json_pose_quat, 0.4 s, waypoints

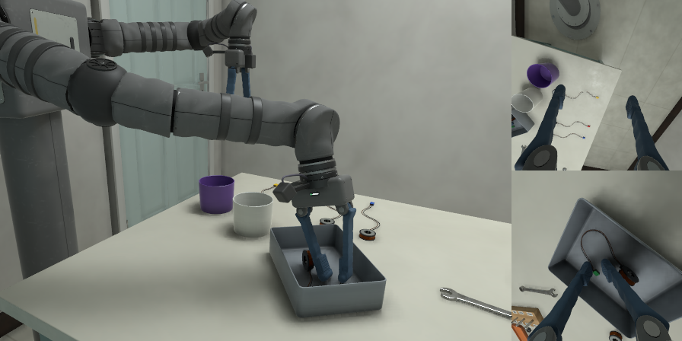R 758 -334 25, 22 -23 -95, -82 48 -31, 20. L 524 174 231, 0 0 -100, 27 96 0, 124. Camera 657 -884 365, -7 95 -29, 100 8 3
{"right": {"position": [0.758, -0.334, 0.025], "rotation": [0.039, -0.487, 0.858, -0.158], "gripper": 0.020}, "left": {"position": [0.524, 0.174, 0.231], "rotation": [0.001, 0.138, 0.990, 0.000], "gripper": 0.124}}

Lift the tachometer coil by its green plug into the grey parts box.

{"right": {"position": [0.756, -0.333, 0.102], "rotation": [0.036, -0.488, 0.858, -0.157], "gripper": 0.060}}
